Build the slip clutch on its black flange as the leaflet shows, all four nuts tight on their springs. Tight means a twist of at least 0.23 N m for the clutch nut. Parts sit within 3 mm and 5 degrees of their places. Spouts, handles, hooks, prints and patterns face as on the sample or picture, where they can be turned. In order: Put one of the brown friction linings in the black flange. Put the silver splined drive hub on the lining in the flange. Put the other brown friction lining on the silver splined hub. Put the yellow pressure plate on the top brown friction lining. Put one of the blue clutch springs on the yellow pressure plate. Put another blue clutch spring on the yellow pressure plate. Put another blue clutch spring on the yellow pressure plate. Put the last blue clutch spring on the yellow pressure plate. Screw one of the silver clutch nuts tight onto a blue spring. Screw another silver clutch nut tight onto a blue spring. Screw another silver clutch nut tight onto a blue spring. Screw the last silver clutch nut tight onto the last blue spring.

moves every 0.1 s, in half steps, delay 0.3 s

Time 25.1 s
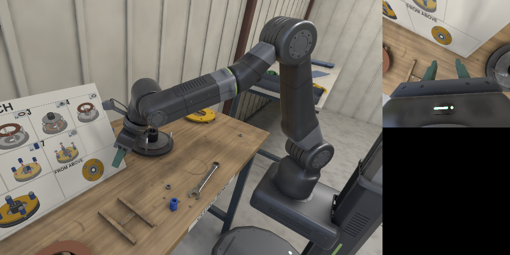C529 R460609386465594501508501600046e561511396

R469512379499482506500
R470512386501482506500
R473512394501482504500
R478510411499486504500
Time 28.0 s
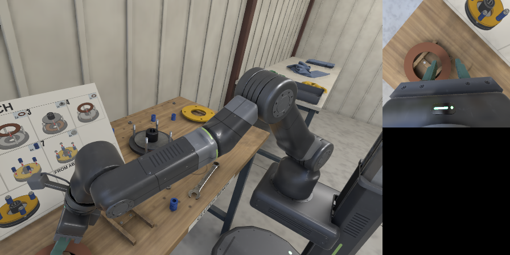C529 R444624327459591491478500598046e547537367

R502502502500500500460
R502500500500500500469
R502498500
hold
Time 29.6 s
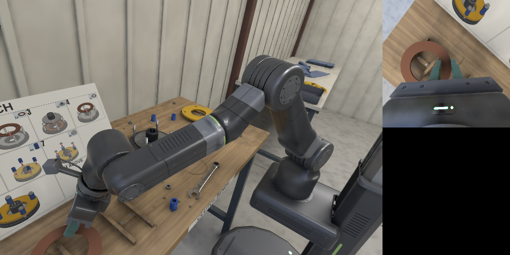C529 R448619337459591493483500599024e551529372

R557478613500522498500
R552478614500522498500
R548478615500522498500
R543478619502522498500
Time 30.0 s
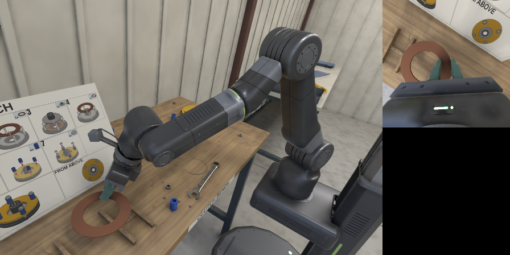C529 R460615358460592498497501600024e561515384

R539478620502520500500
R535480621502520500500
R529478622502522500500
R524478624500522500500
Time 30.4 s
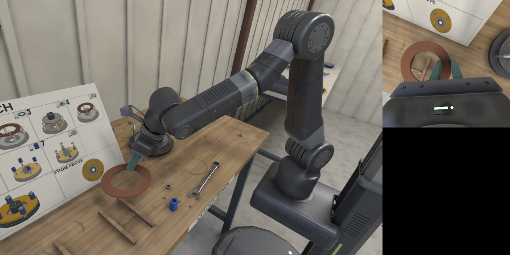C529 R472610386461592506515500599024e570506396

R520478623500522500500
R518478625502522502500
R516482624502520502500
R515488618502520502500
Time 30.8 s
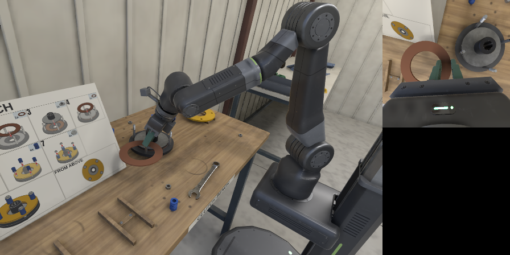C529 R478607410462592511529500596024e577501407

R513496607502518502500
R510508587502514502500
R508520564502510502500
R504522535502506500500
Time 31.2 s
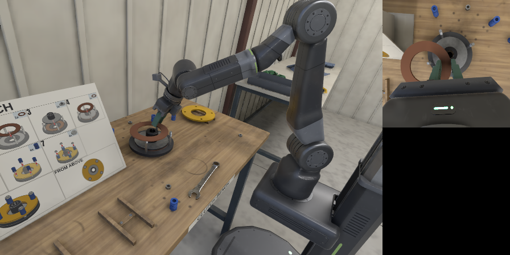C529 R482603440463591518545501589024e579499415

R504518515
R502510502
hold
R502498498500502502500
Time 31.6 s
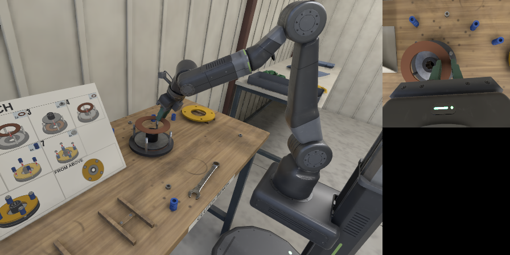C529 R483606455464591522552500585024e576500420

hold
hold
hold
hold
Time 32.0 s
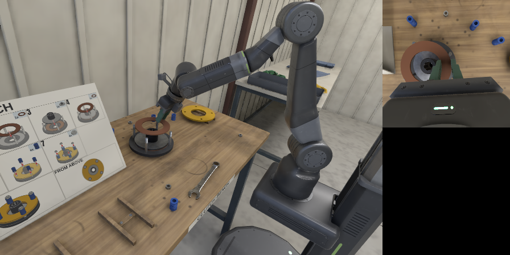C529 R483608455464591522553500585024e576501420

hold
R502500498
hold
hold
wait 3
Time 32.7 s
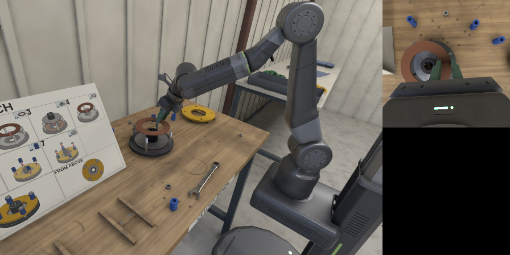C529 R483608455464591522553500585024e575501420

hold
R502500500
R502502500
R504506501
R504510501
R502514500
R502518500
R502528500
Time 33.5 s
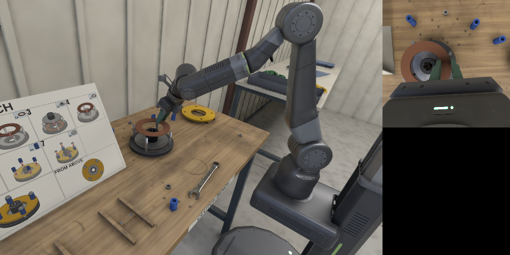C529 R483609455464591522553500585024e575501420

R502538500
R502544500
R502540500
R502528500
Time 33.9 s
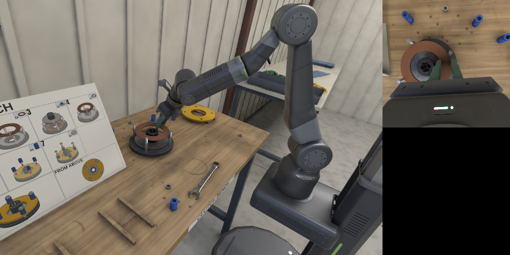C529 R483615455464591522553500585024e572502420

R502512498
R504504499
hold
hold
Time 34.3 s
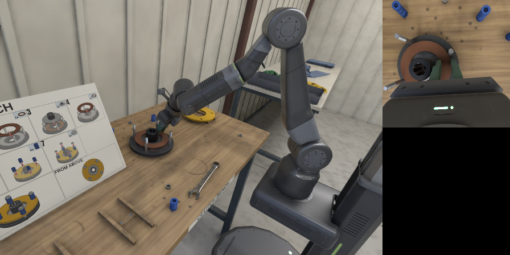C529 R483623455464591522553500585024e567505421

hold
R502498500500500500510
R502498500500500500504
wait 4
R502492500
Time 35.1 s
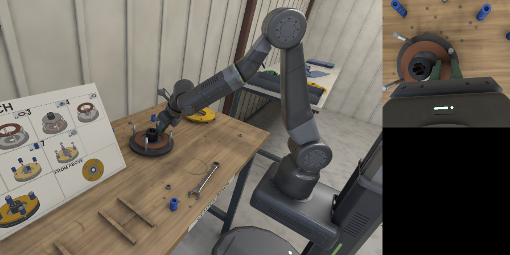C529 R483623455464591523553500585024e566506421

R502476500
R502454500
R504434501
R504428503
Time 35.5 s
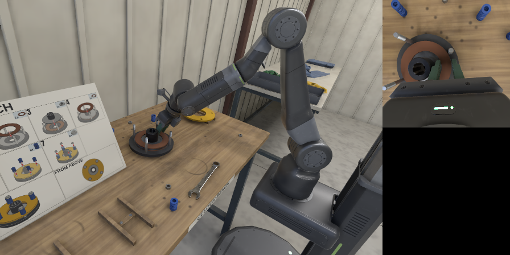C529 R483623455464591522553500585028e567505421

R505438505500502500500
R517456521498508498514
R533470546496518497500
R547482573496528497500
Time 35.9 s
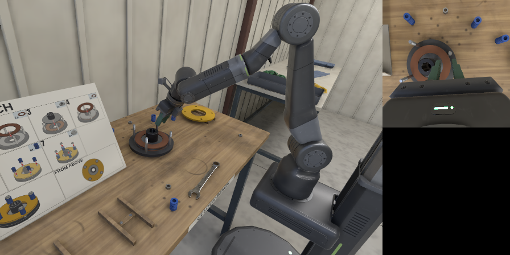C529 R483610455464590522553500585028e574501420

R558496591496534497500
R567508600499540496500
R568512602499542496500
R568512602500540498500
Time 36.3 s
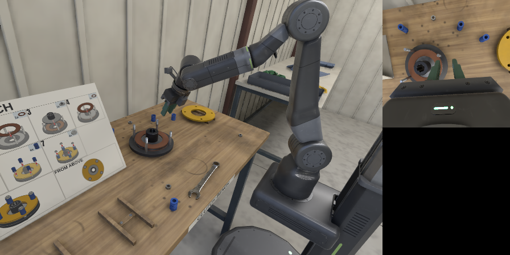C529 R490603464468592525564501577040e580499423

R570512605502540498500
R570514603502542498500
R568514602504542501500
R563512597506538501500
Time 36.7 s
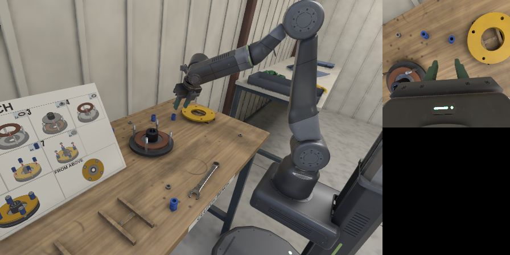C529 R504605487479593531584501555042e582499430

R557512586506534501500
R547518571504530501500
R538524555504522501500
R525526534504514501500
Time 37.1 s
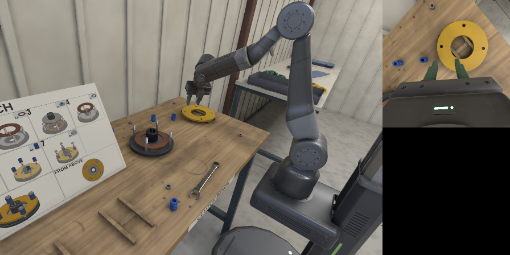C529 R517608507488592537595500530042e581501438

R512522514
R506514503502502500500
R502506500
hold
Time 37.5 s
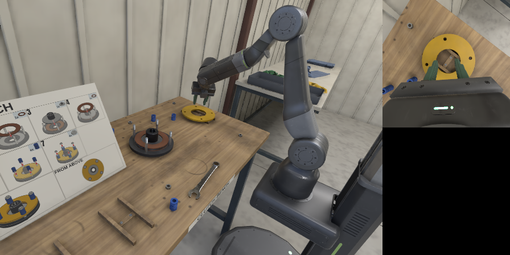C529 R527614522496591541600500510042e579504445

hold
R500498498
hold
hold
